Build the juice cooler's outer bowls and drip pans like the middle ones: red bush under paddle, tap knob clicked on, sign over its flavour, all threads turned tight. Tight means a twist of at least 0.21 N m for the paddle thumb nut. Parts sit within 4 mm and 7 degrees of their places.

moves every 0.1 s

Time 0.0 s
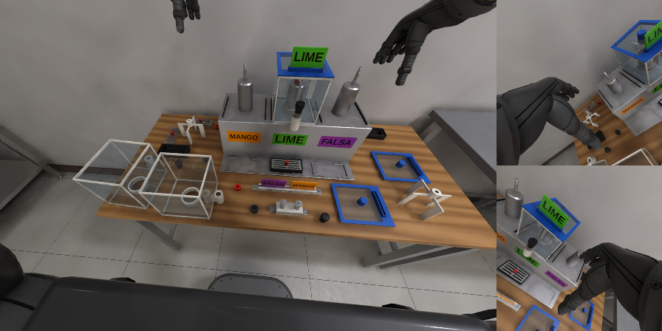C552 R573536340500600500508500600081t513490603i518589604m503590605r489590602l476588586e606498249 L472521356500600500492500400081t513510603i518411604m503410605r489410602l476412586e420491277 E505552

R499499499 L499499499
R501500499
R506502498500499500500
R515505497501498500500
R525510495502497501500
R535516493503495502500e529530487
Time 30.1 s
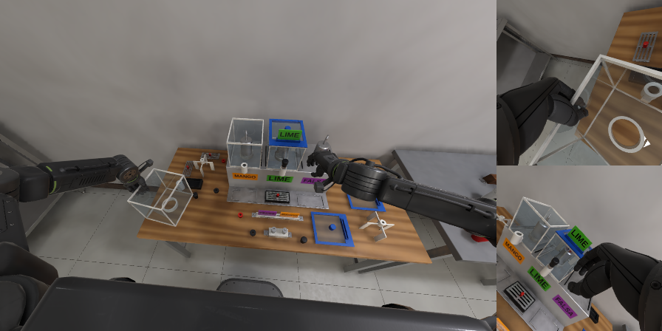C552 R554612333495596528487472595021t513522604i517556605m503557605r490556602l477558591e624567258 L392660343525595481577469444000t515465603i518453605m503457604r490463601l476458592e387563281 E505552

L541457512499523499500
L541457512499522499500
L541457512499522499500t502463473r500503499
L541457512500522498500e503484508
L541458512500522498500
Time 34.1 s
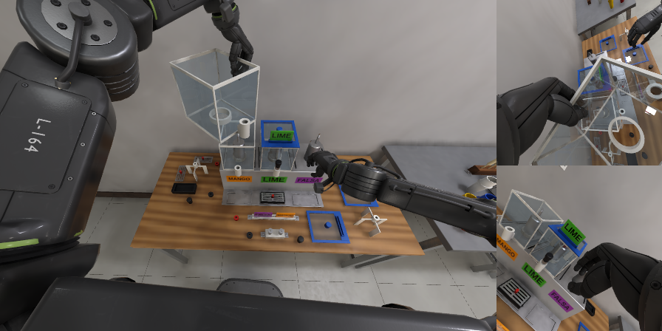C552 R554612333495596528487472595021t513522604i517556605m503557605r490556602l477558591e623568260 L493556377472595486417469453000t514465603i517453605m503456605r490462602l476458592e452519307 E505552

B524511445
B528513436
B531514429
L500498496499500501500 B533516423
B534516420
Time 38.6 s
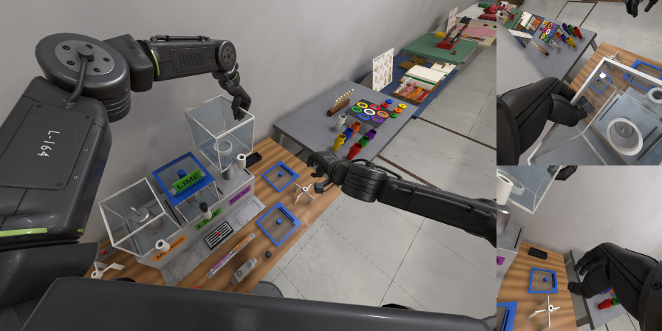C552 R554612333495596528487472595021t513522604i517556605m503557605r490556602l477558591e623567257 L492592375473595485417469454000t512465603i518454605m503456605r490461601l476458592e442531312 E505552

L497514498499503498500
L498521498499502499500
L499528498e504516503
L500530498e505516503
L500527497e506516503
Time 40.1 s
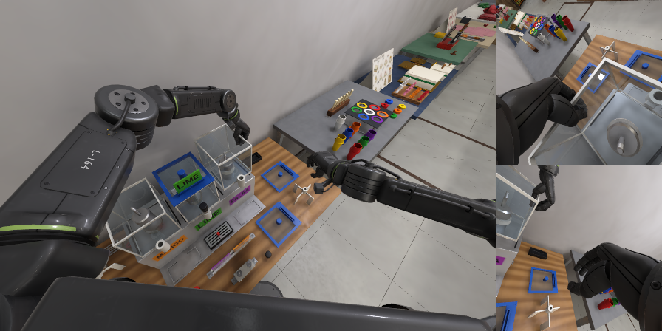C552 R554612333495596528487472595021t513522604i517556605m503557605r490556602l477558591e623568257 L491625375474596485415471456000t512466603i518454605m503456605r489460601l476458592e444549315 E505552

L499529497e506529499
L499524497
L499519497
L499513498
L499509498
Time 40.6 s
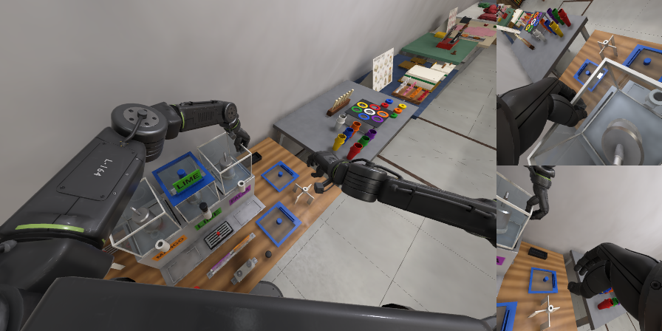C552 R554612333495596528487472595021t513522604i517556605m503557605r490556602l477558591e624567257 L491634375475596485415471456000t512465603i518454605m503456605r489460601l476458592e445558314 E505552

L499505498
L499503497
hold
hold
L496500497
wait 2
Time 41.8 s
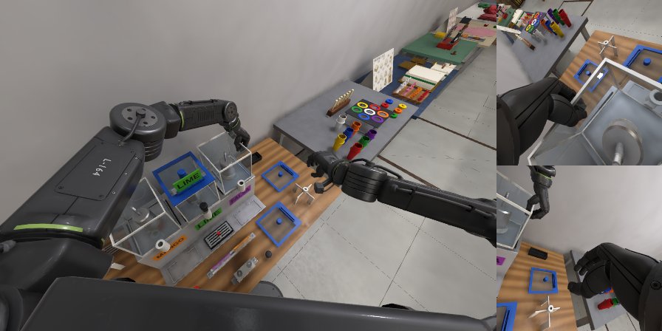C552 R554612333495596528487472595021t513522604i517556605m503557605r490556602l477558591e624567258 L492633376475596485415471456000t512466603i518454605m503456605r489460602l476458592e445558314 E505552

hold
hold
L499497497
hold
L498498498500499501500
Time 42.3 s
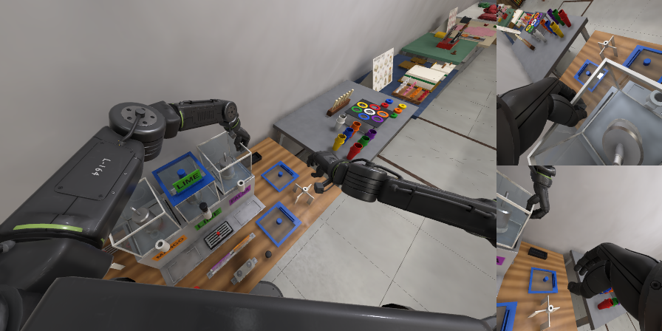C552 R554612333495596528487472595021t513522604i517556605m503557605r490556602l477558591e624567257 L491633375474596486415471456000t512466603i518454605m503456605r489460602l476458592e445558314 E505552

L499501498501497501500
L499504498501496502500t500464475i498528482m502515491r501504499
L500505498
L500505498
L499504498
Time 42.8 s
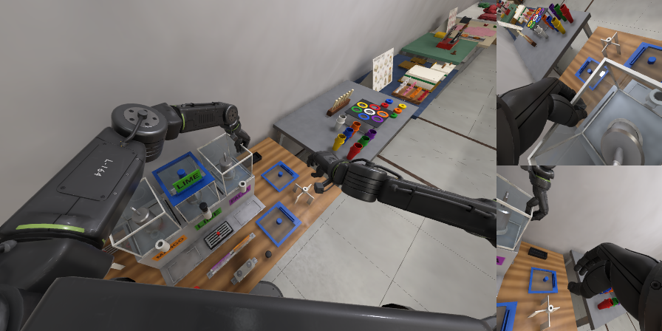C552 R554612333495596528487472595021t513522604i517556605m503557605r490556602l477558591e624567257 L492635376474596486417470453000t512466603i517454605m503456605r489460602l476458592e445558314 E505552

L499502497
hold
Lr501502499
hold
hold
Rt500499500i500502501 Li498527483m501514491r501504498
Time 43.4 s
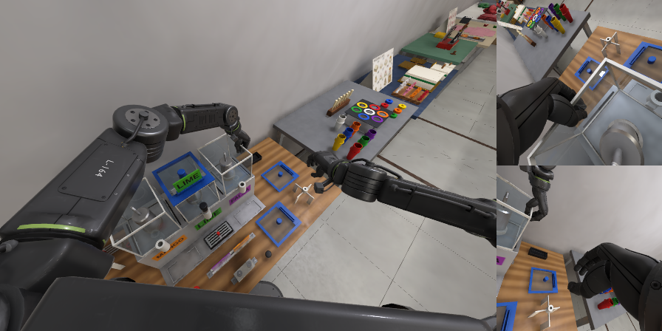C552 R554612333495596528487472595021t513522604i517556605m503557605r490556602l477558591e624567258 L492636376474596486417470453000t512466603i517455605m503457605r490460602l476458592e445559315 E505552

Rt500492502i501510503m500505502r500496498
Rt500481502i502521502m501516502r501485488l503489496
Rt500473500i502527499m501526501r502477470l506477483 Lt500463475m500512493
Rt500475497i502522496m502526498r502483462l505476467
Ri501512497m501518498r501494469l503488466
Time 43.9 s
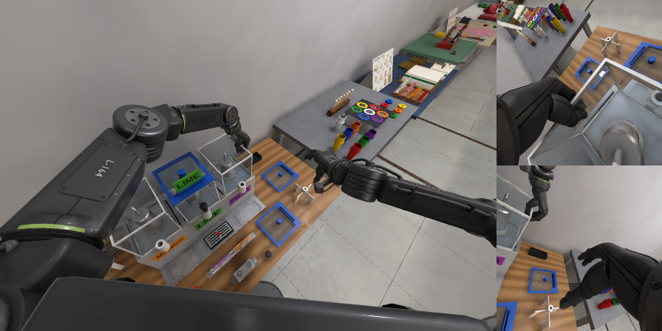C552 R554612333495596528487472595080t512494604i520587605m505585606r492532566l483532566e624567258 L492636376474596486417470453000t512466603i518455605m504456605r490461602l476458592e445559315 E505552

Rt500493498r500501485l500499478
Rl500501493
Rr500500498l500500498
R498501498t500507501i500495501m500497500l500500498 L498500498500500500500t501470483i499521488m500510494r500502499
R495508493499496500500t500512501i500489501m500491500 Lt499489496i499507497m500503498r500501500
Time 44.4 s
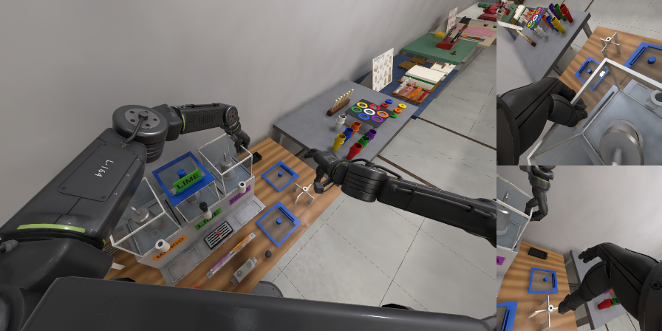C552 R554612333495596528487472595081t513494604i520586605m505588605r492533556l482533551e623567258 L491636376474596486417471453000t513466603i517455605m502457604r490461602l476458592e445559315 E505552

R492518488498492499500t500512501i500486501m500488500 L498499498t500501500i500499500m500499500r500499500l500499500
R488530481497488499500t500512500i500488500m500488500 Lt500501500i501499500m501498501r500499500l500498500
R485539477496485499500t500512500i500489500m500488500 L499497498t499502500i501499500m500498501r500498500l500497500
R481546472495482499500t500512500i500489500m500488500 L499491498t499502500i500498500m500497500r500497500l500497500
R479550469495479498500t500506500i500496500m500489500 L499482498t499505500i500495500m501493500r500492500l500493500
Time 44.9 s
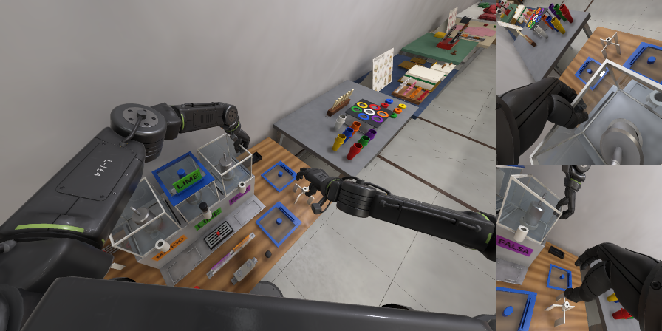C552 R548627324491597521467477592042t513512605i520566606m505568605r492533556l482533550e623571255 L491635375474596486417470453005t512470604i518451605m503453605r490457602l476455592e445558314 E505552

R478553467495479498500t500504500i500496500m500495500 L499471498t500508500i500491500m501490500r500485501l500489500
R479554467495478497500t500503500i500497500e492516505 L499462498i500493500r500488500l500491500
R479554468495479497500t501518496i499488498m500492497r500501498l500500498e491516508 L497456497l500493500
R479553468496478497500t500502500i500498500m500498500r500501500l501500500e488517511 L495454496t500502501l501496500
R478553468496479497500t500497500i500502500l500500501 L488458491r500499500
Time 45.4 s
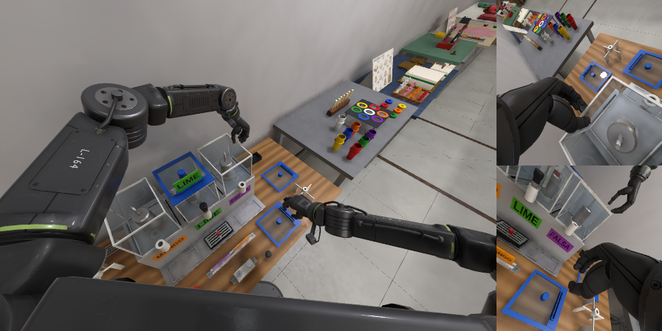C552 R539652310490599511438485577026t513522604i520559605m505561605r492534555l482533550e620579257 L491618375474596486417471453021t512478604i518444605m504444605r490444602l477443592e440548314 E505552

R478553467496479496500r500500501l500500501 L481464485m499500500e474470493
R478553467496479496500 L470472477
R478553467496479495500 L461479471
R478553468497479495500 L453485466
R478553468497479495500 L448490462e445483474
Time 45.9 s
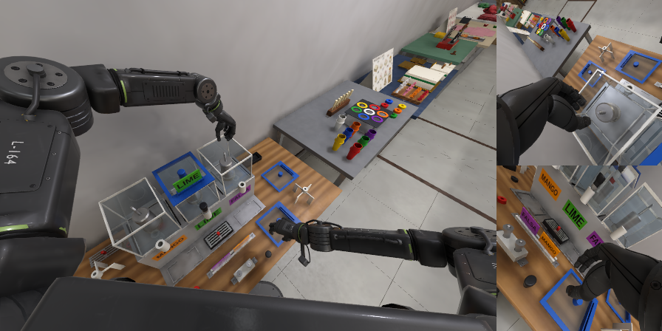C552 R530675296495600503416494554034t513516604i520563605m505563605r492534556l482533550e612589263 L476608365474596487417471453021t512478605i517444605m503444605r490444602l477442592e423536309 E505552

R480551470498480496500 L446492460
R483547474498483496500 L446493459e443499466
R487541480498487497500 L446493460e445503462
R490534485499491497500 L447493460
R494526491500494498500 L450493462499500500500e454509458
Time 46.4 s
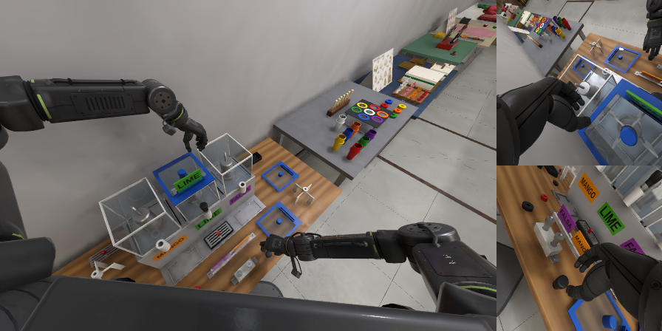C552 R524694287499600500406499534034t513516604i520563605m505563605r492534556l482533550e600599269 L454604348474596487417471452021t512478605i517444605m503444605r490444602l477442592e399534294 E505552

R497519494500497499500 L454495465e459515459
L461496470e467517464
R501504499 L469497476e476511470
L481498484
R501500500
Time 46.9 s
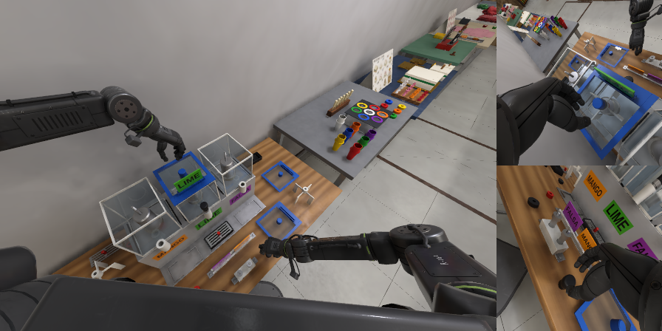C552 R524698286500600500406500533034t513516604i520563605m505563605r492534556l482533550e598601269 L439603338475596487417471453021t512478605i517444605m503444605r490444602l477442592e385539278 E505552

hold
hold
hold
hold
hold
L500500498
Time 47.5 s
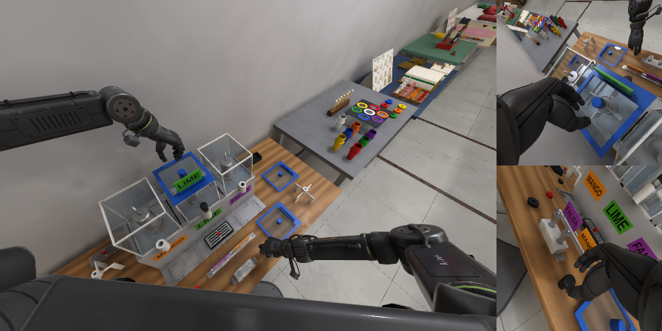C552 R524698286500600500406500533034t513516604i520563605m505563605r492534556l482533550e597601269 L439603337474596486417471453021t512478605i517444605m503444605r490444602l477442592e384539278 E505552

L499500498
hold
hold
hold
R501504500
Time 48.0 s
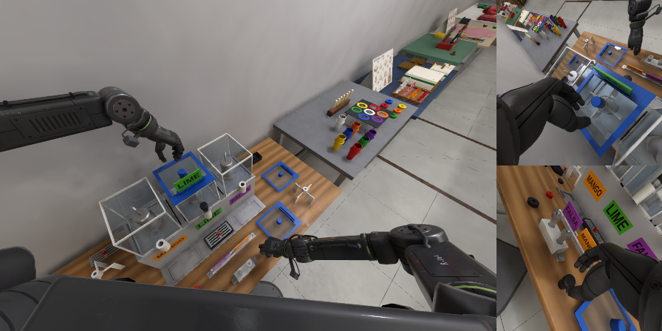C552 R524698286500600500406500533034t513516604i520563605m505563605r492534556l482533550e597601269 L439603337474596486417471453021t512478605i517444605m503444605r490444602l477442592e384539277 E505552

R502508501
R502514501
R501517500t500502500i500497500m500497500
R501516499t500505500i500495500m500495500
R500511499m500495500
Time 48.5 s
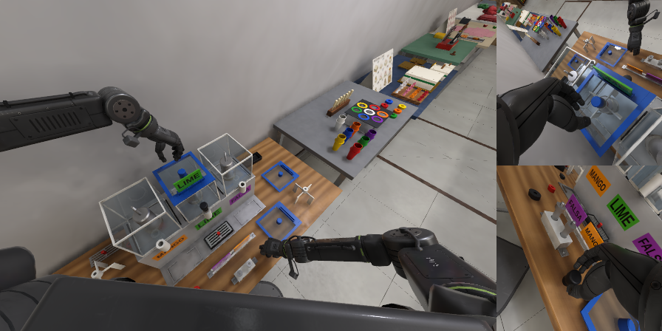C552 R524704287500600500406500533028t513519604i520559605m505559605r492534556l482533550e594604268 L439603337474596486417471453021t512478605i517444605m503444605r490444602l477442592e384539277 E505552

Rt500504500i500495500m500495500
Rt500503500i500495500m500495500
Rt500503500i500495500m500495500 L501499499
Rt500498500i500495500m501500500
Rt500505499i500498499m500498498r500500499
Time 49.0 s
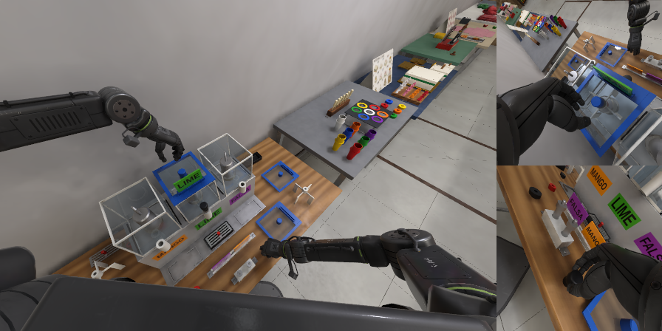C552 R524705287500600500406500533023t513519604i520554606m505555606r492534556l482533550e594605268 L439603337474596486417471453021t512478605i517444605m503444605r490444602l477442592e384539278 E505552

Rt501512498i499497499m500495498r500500497l500500498
Rt501515497i499497499m500494498l501500498
Rt501510498m500495499l501500498
Rt501510498i499494499m500493498r500500498l501500498
Ri499494498r500500498
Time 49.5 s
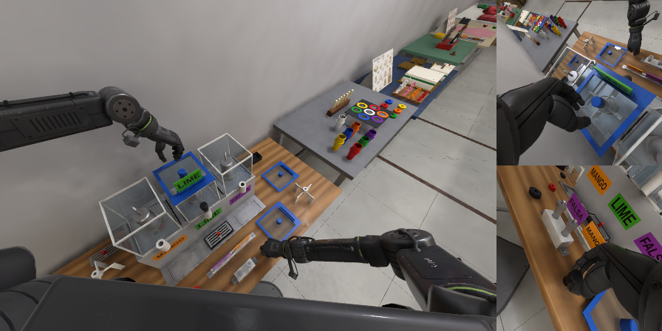C552 R524705287500600500406500533020t513522604i520554606m505555605r492534552l483533547e594605268 L439603337474596486417471453021t512478605i517444605m503444605r490444602l477442592e384539278 E505552

Rt500511497r500500498l500500498
Rt500512497r500500498l500500498
R501496499r500500498
R500491499t501513497r500500498l500500498
R497484497r500501498
R492478495t501513496l500501498
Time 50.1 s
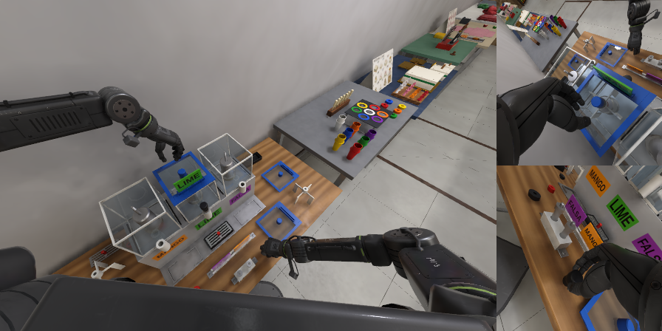C552 R524702287500600500406500533020t513522605i520554605m505554606r492534549l482533544e595604268 L439603337474596486417471453021t512478605i517444605m503444605r490444602l477442592e384539278 E505552

R484471491i499494498
R478465488t501514496m499493497r499501499e504489509
R470461484
R465461482i499493498m500492497l500501500
R464468481t501515496r500501499
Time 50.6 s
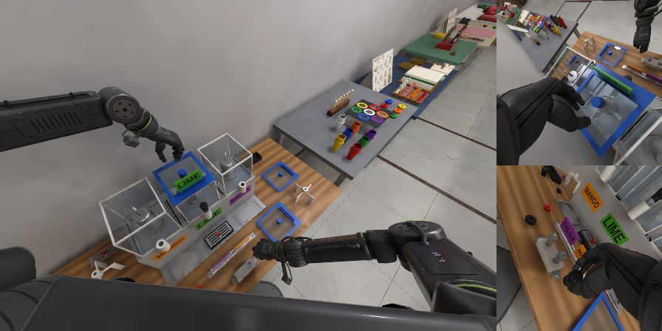C552 R514688282500600500406500533020t513522604i520554605m505554605r491535547l482534543e596601271 L439603337474596486417471453021t512478605i517444605m503444605r490444602l477442592e384539278 E505552

R467477483
R473489485t500515496
R480499489
R489507493
R496510497
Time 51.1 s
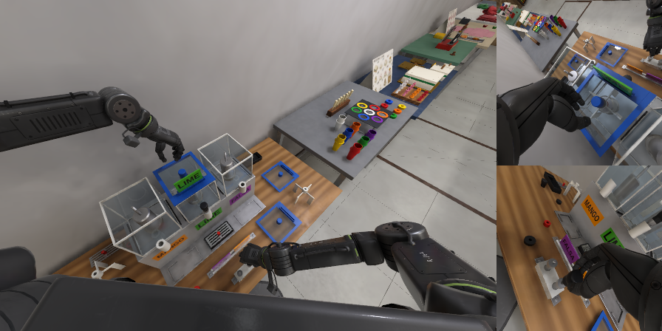C552 R503683276500600500406500533020t513522604i520554605m505554605r491536547l482535543e591605271 L439603337474596486417471453021t512478605i517444605m503444605r490444602l477442592e384539278 E505552

hold
R501504499
hold
hold
hold
R501500500501500499500
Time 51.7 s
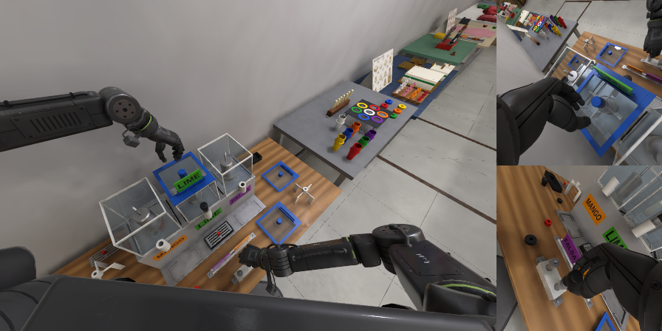C552 R502686276500600500406500533020t513522604i520554605m505554605r491536547l482535543e590606271 L439603337474596486417471453021t512478605i517444605m503444605r490444602l477442592e384539278 E505552

R502500500502500498500
R501501500
R501502499
R501504499501500500500
R501505499
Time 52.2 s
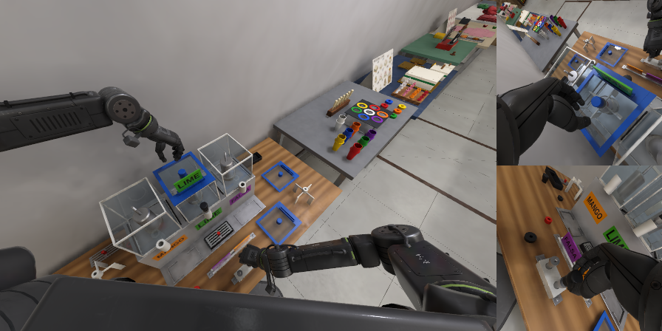C552 R502686276502600502406501533020t513522604i520554605m505554605r491536547l482535543e590606270 L439603337474596486417471453021t512478605i517444605m503444605r490444602l477442592e384539278 E505552

R501507499
R501507499
R501505499
hold
hold
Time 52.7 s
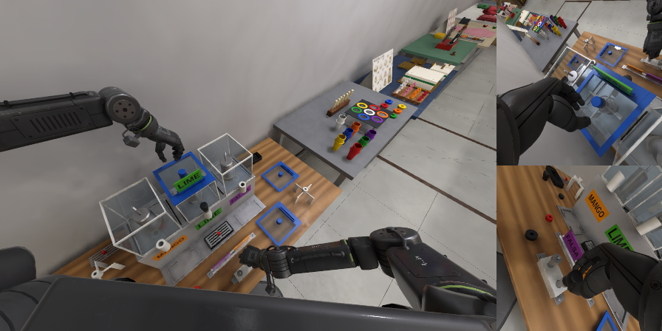C552 R503689276502600502406501533020t513522604i520554605m505554605r491536547l482535543e589607269 L439603337474596486417471453021t512478605i517444605m503444605r490444602l477442592e384539278 E505552

hold
Rt500508498i500497499m500496498
R500499499t501500500i500499500m500499500
R500498499t500499500i500501500m500501500
R500497499t500499500i500502500m500502500
R501494499499500501500t500499500i500503500m500502500
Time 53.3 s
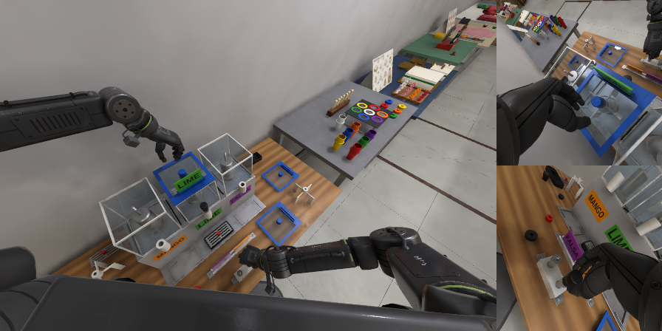C552 R502688276502600502406501533024t513520604i520556605m506556606r491536547l482535543e589607269 L439603337474596486417471453021t512478605i517444605m503444605r490444602l477442592e384539278 E505552

R502491499498500502500t500498500m500502500
R502489499i500502500m500503500r500500501l500500501
R502489499t500504500i500497500m500496500r500498509l501498507
R501492499t500506500i500495500m500494500
R500494499e500495506
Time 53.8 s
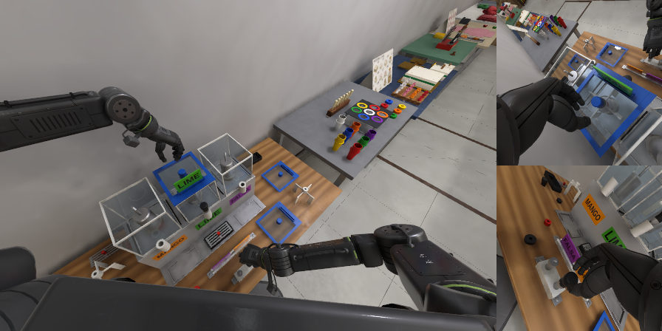C552 R503684276500600500406500533021t513522604i520555605m506555606r492534554l482533548e591605270 L439603337474596486417471453021t512478605i517444605m503444605r490444602l477442592e384539278 E505552

Rt500505500i500495500m500494499e499496506
R500497499t500504500i500495500m500494500
R501499499t500504500i500495500m500495500
R501500499t500504500i500495500m500495500
R501502499t500504500i500495500m500494500
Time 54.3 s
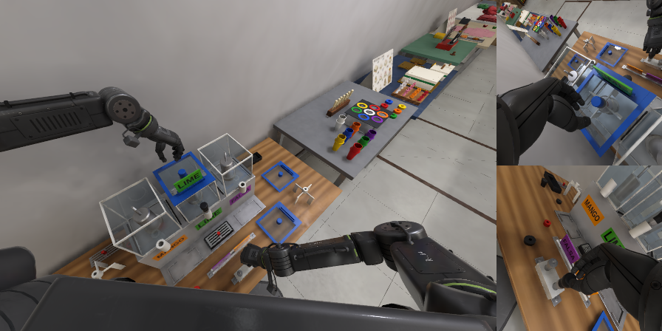C552 R503684276500600500406500533006t513528604i520548605m506546606r491534556l482533550e591604272 L439603337474596486417471453021t512478605i517444605m503444605r490444602l477442592e384539278 E505552

Rt500504500i500495500
R500503499t499505500i500495500
R501504499t499505500
R501506499t500505500
R501507499t501511496i498494498m499494497r500500499
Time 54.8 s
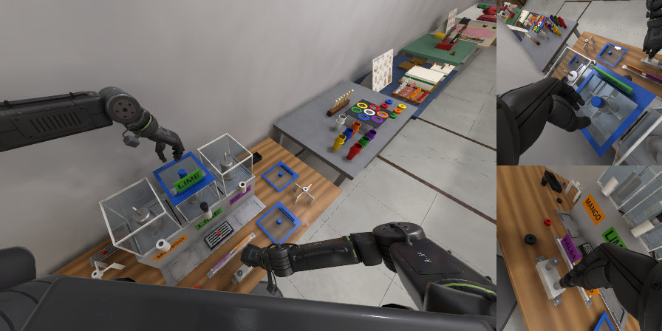C552 R503685276500600500406500533000t512534605i521542606m506542606r491534556l482533550e590605271 L439603337474596486417471453021t512478605i517444605m503444605r490444602l477442592e384539278 E505552

R501508499t502519492i497491496m499491495r500500498l500500498
R501511499t503526486i496488494m498488492r500500497
R501512500t506535477i494483490m497484488l500500498
R502513500t507539471i493480488m496482487r500500498l501500498
Rt507539469i493478487m497482487r500500498
